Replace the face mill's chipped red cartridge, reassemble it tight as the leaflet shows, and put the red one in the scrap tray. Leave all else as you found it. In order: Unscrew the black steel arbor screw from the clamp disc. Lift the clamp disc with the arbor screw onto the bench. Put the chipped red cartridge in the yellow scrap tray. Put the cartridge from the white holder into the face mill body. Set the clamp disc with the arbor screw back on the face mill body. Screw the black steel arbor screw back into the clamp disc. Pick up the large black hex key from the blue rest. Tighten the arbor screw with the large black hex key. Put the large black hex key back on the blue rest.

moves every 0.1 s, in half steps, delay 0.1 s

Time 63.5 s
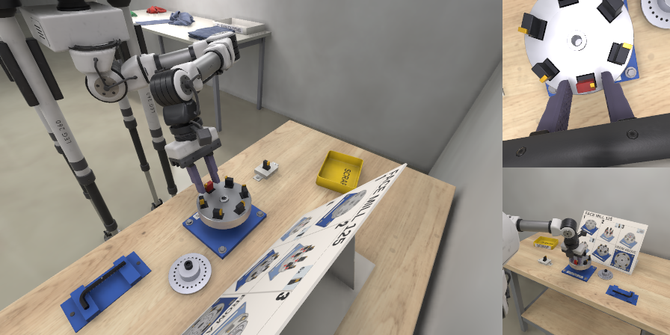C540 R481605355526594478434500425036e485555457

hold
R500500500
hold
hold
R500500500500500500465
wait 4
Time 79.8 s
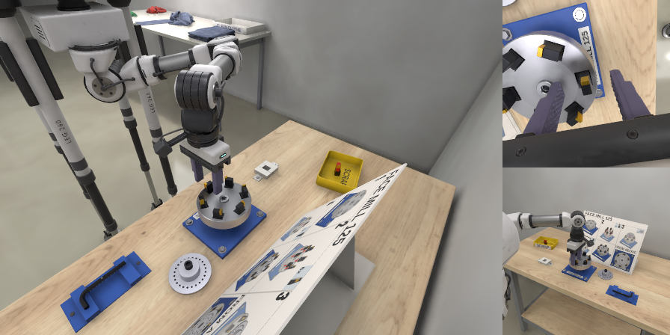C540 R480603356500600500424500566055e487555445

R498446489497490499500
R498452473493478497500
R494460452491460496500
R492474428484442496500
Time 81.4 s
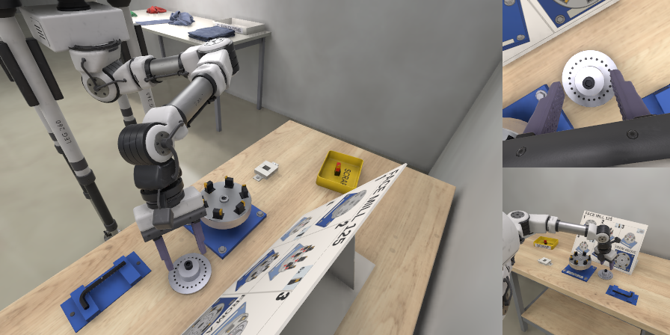C540 R474612313519594470415500448055e485551418

R500506500
hold
hold
hold
R498506501
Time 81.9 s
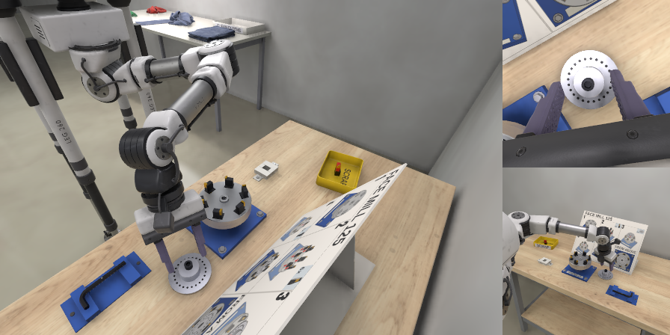C540 R474613313519593470414500448055e485552418

R498512501
R498520501
R500524500
R500530500
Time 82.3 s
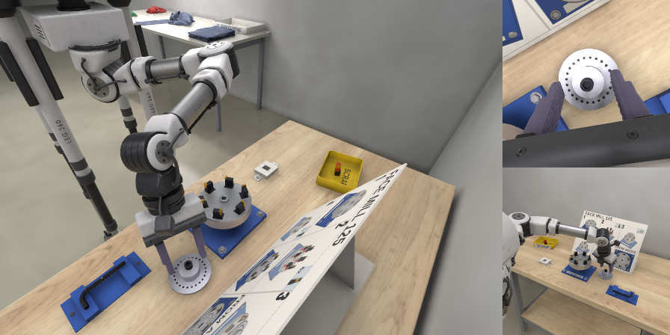C540 R474615313519594470415500448055e485553418

R500532500
R498528501
R500520500
R500514500
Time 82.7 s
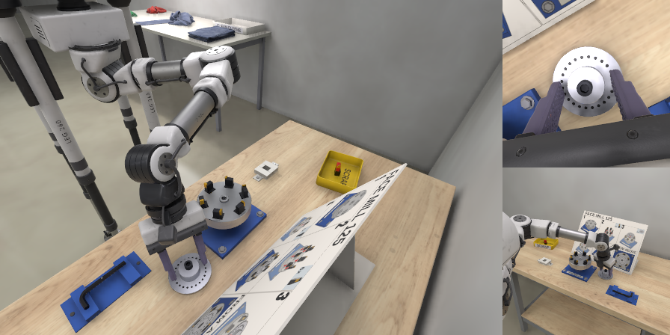C540 R474621313519594470414500448055e486556417

R500510500
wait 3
R500500500500500500460
R500500500500500500460
R500500500500500500460
hold
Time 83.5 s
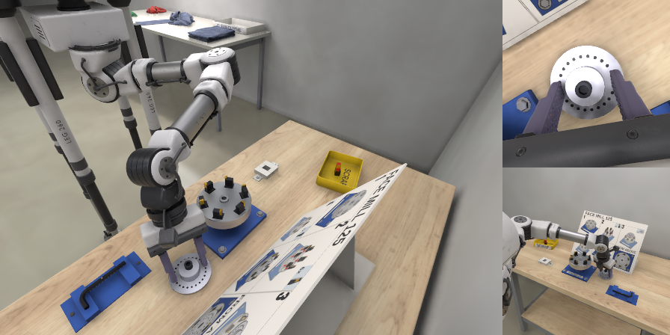C540 R474623313519594470414500448055e486557417

hold
R500500500500500500460
R500500500500500500490
R500500500500500500490
R500496500500500500490
R500492500
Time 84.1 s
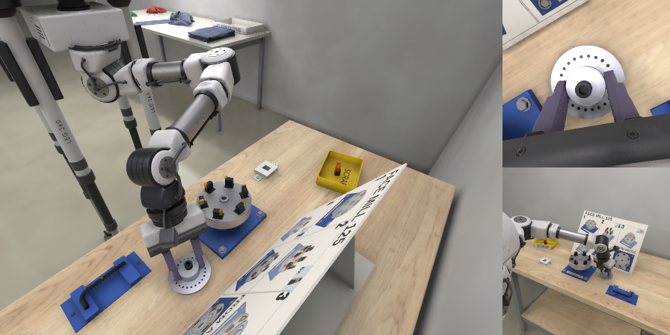C540 R474623313519593470414500448042e486557417

R500480500
R500466500
R502448503500498500500
R505430509
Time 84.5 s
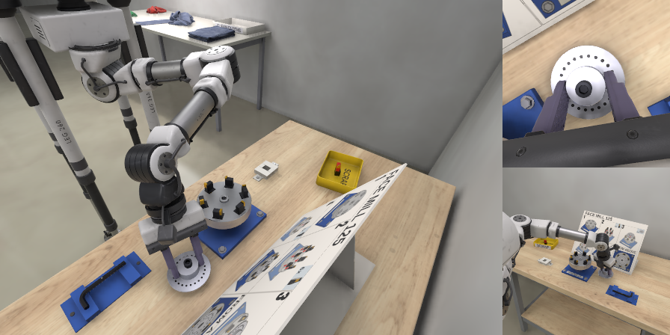C540 R473621313519593470414500448042e486555417

R510414517500496500500
R515404528500494500500
R521408543500490500500
R526420559500488500500
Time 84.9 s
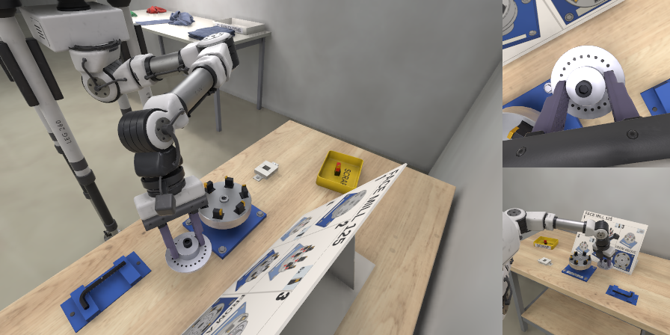C540 R475604316519593470416500446042e485547422

R535442573500486500500
R539466584500484500500
R541488587501482502500
R538500587501482502500e497506579
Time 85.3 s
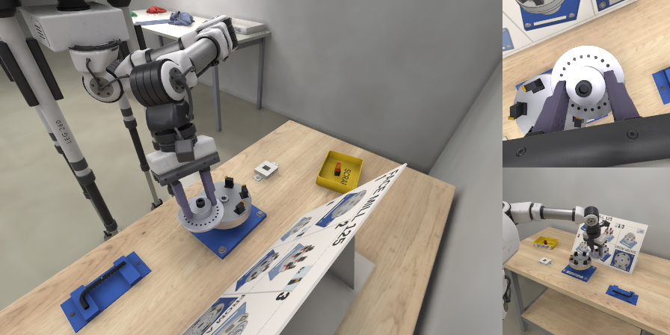C540 R482592330522593472421500438042e484541435

R534506575500484500500
R526512559500488500500
R517514536500492500500
R509514518
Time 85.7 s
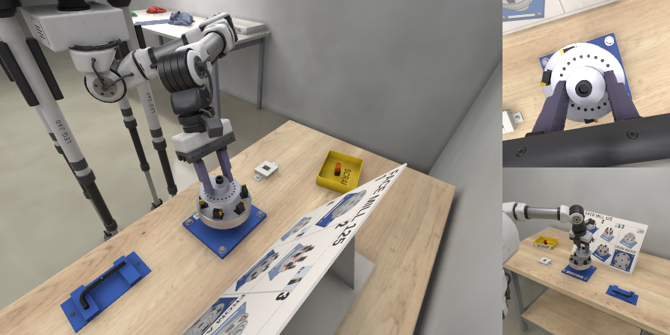C540 R489593345525594475428500430042e483542450

R504510507
hold
hold
hold
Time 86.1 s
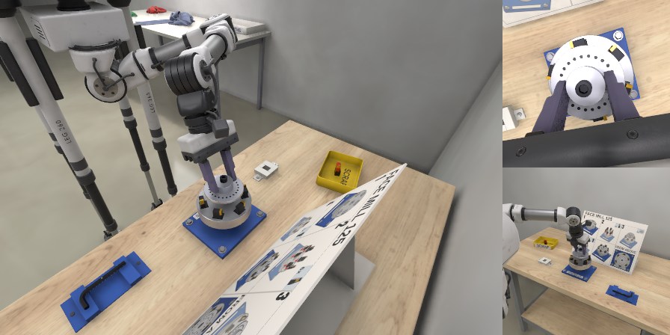C540 R490595347525594475430500429042e483543452

R498500501
R498504501
R498508501
R499512498
R499518498
R497522499501500497500
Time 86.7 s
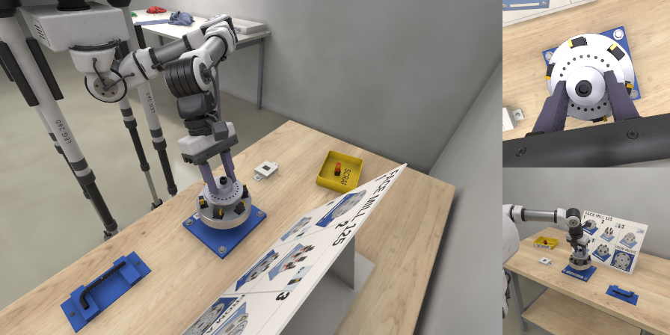C540 R490597347525594475430500429042e483544452

R498522501
R500520500
R500516500
R500512500
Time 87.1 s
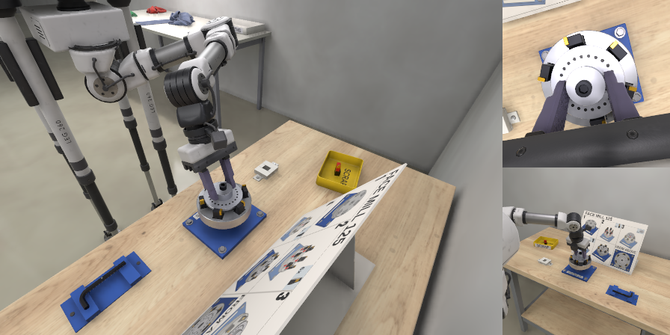C540 R490601347526593475430501429042e484545451

R498508501
R500506500
hold
hold
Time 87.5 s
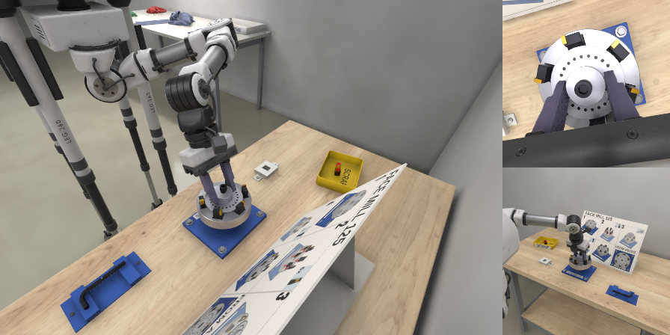C540 R490603347526593475430501429042e484546451

R500502500500500500511
hold
hold
hold
hold
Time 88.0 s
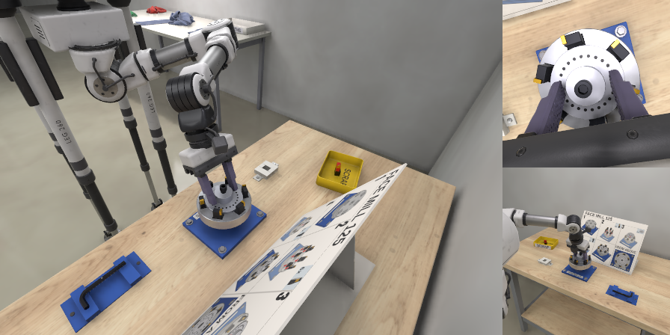C540 R490603347526593475430501429053e484546452

hold
R500498500499494503500
R500498500499484505500
R500496500497466514500
R500494500495448519500
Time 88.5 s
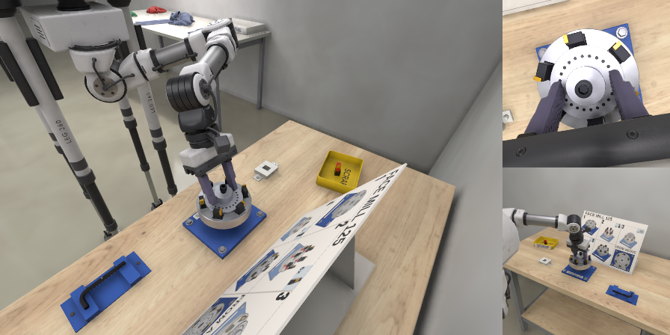C540 R490603347525594477435499424053e484546451

R500492500494428525500
R498490501494412529500
R501490502495402531500
R501488502497398530500
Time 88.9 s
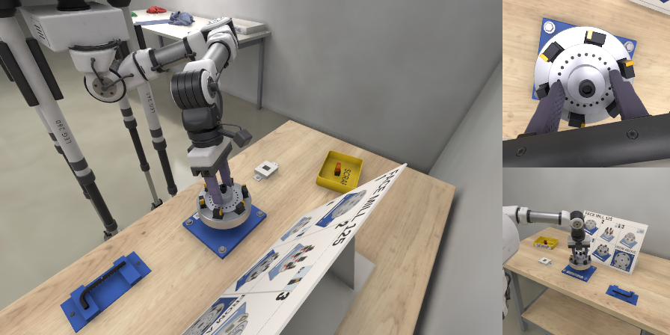C540 R489601347518597484483487402053e484545447

R500488500500396528500
R498488501503396524500e506508471
R498490501505402520500e507512473
R500494500506412517500
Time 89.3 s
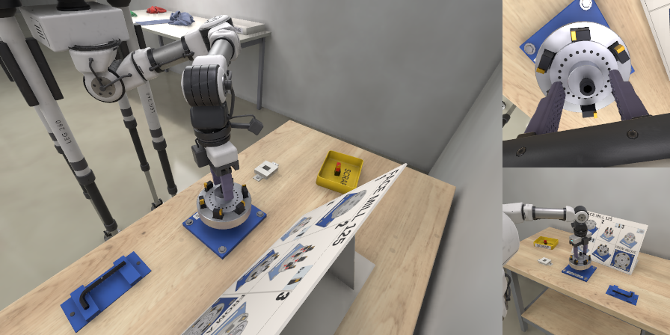C540 R489599347507600494553491416053e484542442

R500492500506430513500
R500494500505452509500
R500496500503472505500
R500498500501488502500
